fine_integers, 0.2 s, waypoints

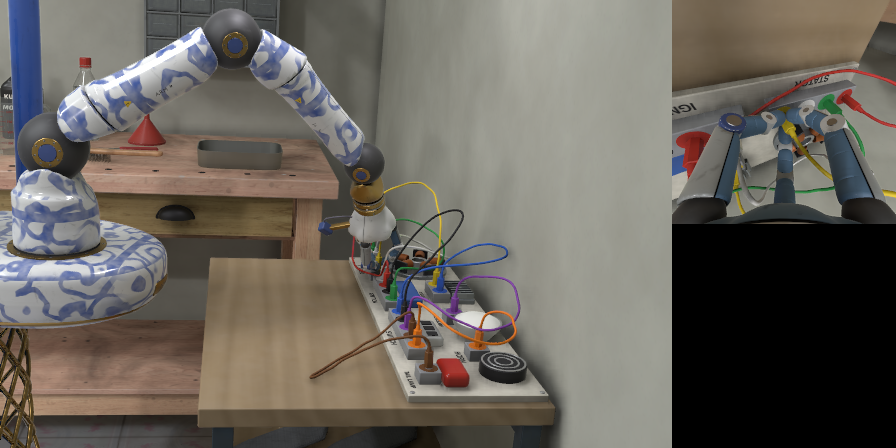R 582 303 44, 12 44 -89, 25 85 46, 5, tips 0 -7 142, 9 6 144, -11 9 144. Base. Camera 665 -1264 562, -10 96 -27, 99 13 6
58160,30286,4418,4265,29635,7229,501,0,-673,14159,873,640,14435,-1095,865,14427,0,0,0

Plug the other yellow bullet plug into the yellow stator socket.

58232,30421,3715,4269,29697,7177,2726,0,1398,12768,-2349,-1371,11426,2104,-1222,11527,4,-7,-3
